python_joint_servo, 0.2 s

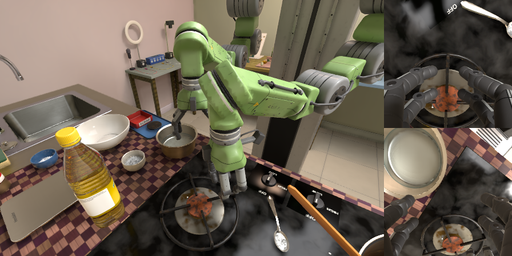R joints -12 -25 92 47 116 153 -2, 464 -119 122, 0 0 -100, -63 78 0, 92, tips 18 -54 147, 18 54 147, -18 54 147, -18 -54 147. L joints -19 12 50 49 116 152 13, 539 42 76, -5 3 -100, 54 84 0, 29, tips 18 23 147, 18 -23 146, -18 -23 146, -18 23 147. Torso joints 794. Base. Camera 797 192 444, -59 -58 -56, -68 74 -5
right.servo_j([-0.201, -0.437, 1.611, 0.829, 2.017, 2.675, -0.036])
right.gripper.move(0.092)
right.move_thumb(0.018, -0.054, 0.147)
right.move_index(0.018, 0.054, 0.147)
right.move_middle(-0.018, 0.054, 0.147)
right.move_ring(-0.018, -0.054, 0.147)
left.servo_j([-0.333, 0.202, 0.879, 0.861, 2.021, 2.654, 0.221])
left.gripper.move(0.029)
left.move_thumb(0.018, 0.023, 0.147)
left.move_index(0.018, -0.023, 0.146)
left.move_middle(-0.018, -0.023, 0.146)
left.move_ring(-0.018, 0.023, 0.147)
torso.move(0.794)
base.move(0.000, 0.000, 0.000)

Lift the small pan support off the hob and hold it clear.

left.servo_j([-0.334, 0.177, 0.829, 0.923, 2.060, 2.602, 0.256])
left.gripper.move(0.019)
left.move_thumb(0.018, 0.017, 0.147)
left.move_index(0.018, -0.018, 0.146)
left.move_middle(-0.018, -0.018, 0.146)
left.move_ring(-0.018, 0.018, 0.147)
